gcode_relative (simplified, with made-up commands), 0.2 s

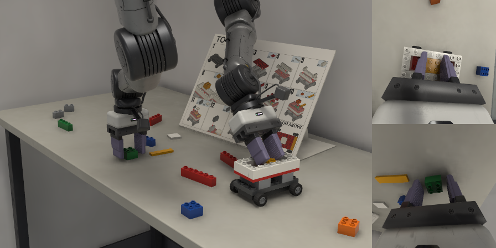R -26 100 20, 0 0 -100, -65 -76 0, 52. L 335 -47 89, 48 -47 -74, -70 -71 0, 30. Base. Camera 404 -1137 488, -21 93 -29, 97 22 0

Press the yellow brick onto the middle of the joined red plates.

T1 G91 G1 X-0.2 Y-0.3 Z-1.4
T2 G91 G1 X0.2 Y0.3 Z3.0 A0.0 B0.0 C0.0 S0.4
